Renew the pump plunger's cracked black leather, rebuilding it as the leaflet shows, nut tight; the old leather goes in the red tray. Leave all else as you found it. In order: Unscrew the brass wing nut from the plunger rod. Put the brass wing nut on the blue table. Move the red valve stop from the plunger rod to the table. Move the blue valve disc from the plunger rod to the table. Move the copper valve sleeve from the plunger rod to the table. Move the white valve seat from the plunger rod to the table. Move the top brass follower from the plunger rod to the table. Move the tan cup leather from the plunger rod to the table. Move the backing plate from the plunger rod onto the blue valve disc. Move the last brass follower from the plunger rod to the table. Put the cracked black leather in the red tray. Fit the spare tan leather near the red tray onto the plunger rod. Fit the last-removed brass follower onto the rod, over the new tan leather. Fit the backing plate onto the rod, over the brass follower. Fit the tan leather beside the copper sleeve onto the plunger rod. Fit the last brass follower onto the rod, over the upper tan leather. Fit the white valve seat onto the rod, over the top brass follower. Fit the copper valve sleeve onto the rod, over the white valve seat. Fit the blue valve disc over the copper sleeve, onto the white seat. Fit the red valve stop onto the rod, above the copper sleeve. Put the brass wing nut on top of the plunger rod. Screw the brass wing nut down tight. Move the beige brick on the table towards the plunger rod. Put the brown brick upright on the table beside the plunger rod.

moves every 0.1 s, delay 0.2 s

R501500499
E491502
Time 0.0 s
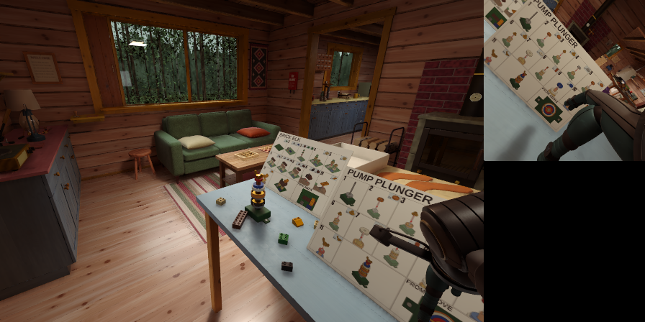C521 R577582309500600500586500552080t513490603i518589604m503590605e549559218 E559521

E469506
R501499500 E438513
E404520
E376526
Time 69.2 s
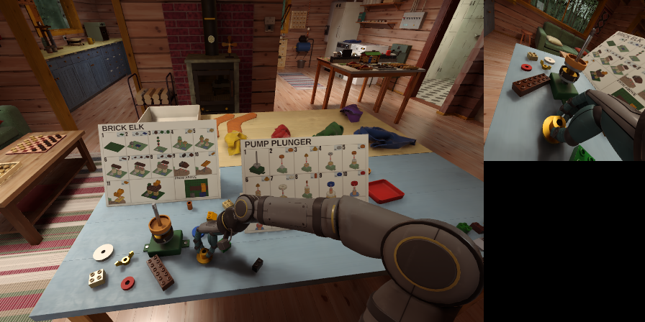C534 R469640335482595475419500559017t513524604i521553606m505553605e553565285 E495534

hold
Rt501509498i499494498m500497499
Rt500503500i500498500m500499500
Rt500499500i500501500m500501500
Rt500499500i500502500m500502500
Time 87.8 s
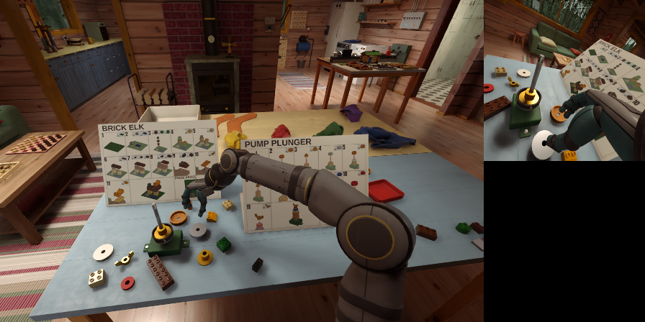C534 R460617357481595476420500561043t513511605i520568606m505567606e544568296 E495534

R484431491500495500500i500499500m500499500
R477435487500495500500t500507499i500498499m500496499
R470443483499496500500t500501500i500499500m500499500
R463469480499496500500t500504500i500496500m500497500
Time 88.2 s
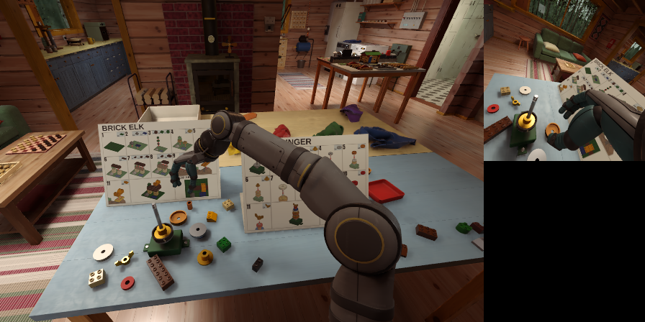C534 R455593354483595475417500556036t513515605i520564605m505564605e538566295 E495534

R461499479500496500500t500498500i500500501m500501500
R468531483500496500500t500498500m500501500
R478553489500496501500i500501500
R488565494500496501500e514504506
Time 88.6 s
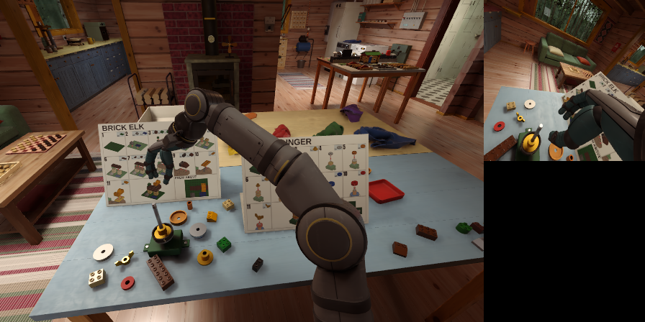C534 R444584348484595474415500552032t513518604i520562606m505562605e528568298 E495534

R493569496500496501500e515507510
R497566498500496500500
R498560498500496500500
R500548500
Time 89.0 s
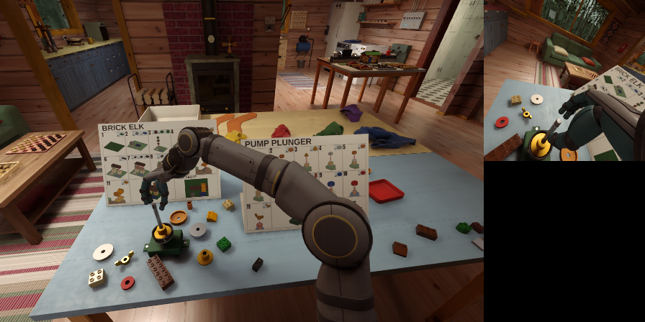C534 R439605345485595473412500548034t513516604i520563605m505563605e531569299 E495534

R500535500
R501520500
hold
hold
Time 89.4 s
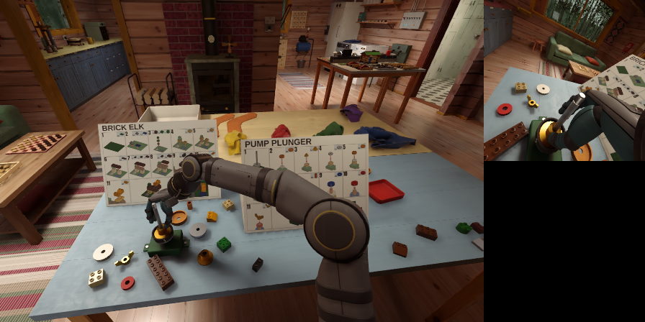C534 R438621345486595472411500546034t513516604i520563605m505563605e533572302 E495534

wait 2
R500504501
R500508501
R501510500
R501507500
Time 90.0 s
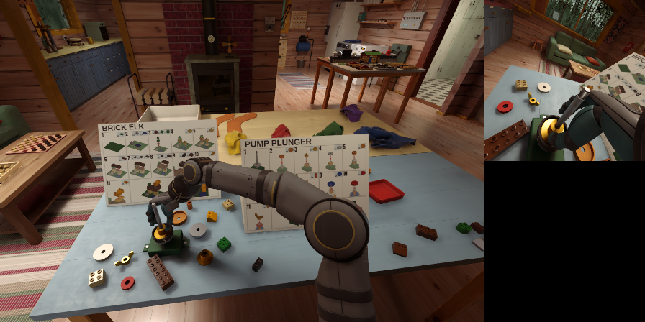C534 R438622345486595472411500546034t513516604i520563605m505563605e533572303 E495534

hold
hold
hold
Rt500505500i500495500m500495500
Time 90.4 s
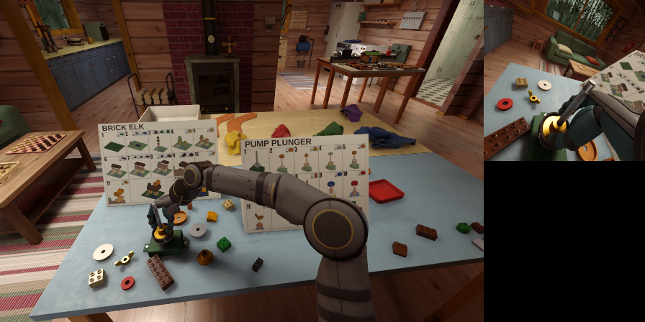C534 R438625345486595472411500546034t513516604i520563605m505563605e533573304 E495534

hold
Ri500495500m500495500
Rt500504500i500495500m500495500
Rt500503500i500495500m500495500
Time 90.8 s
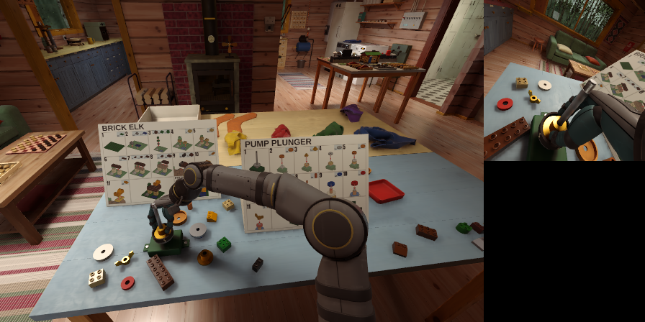C534 R438625345486595472411500546027t513519604i520559605m505559605e533573304 E495534

Rt500503500i500495500m500495500
Rt500504500i500495500m500495500
Rt500499500i500499500m500499500
Rt500504499i500498499m500499499
Rt501508498i499496498m500497498
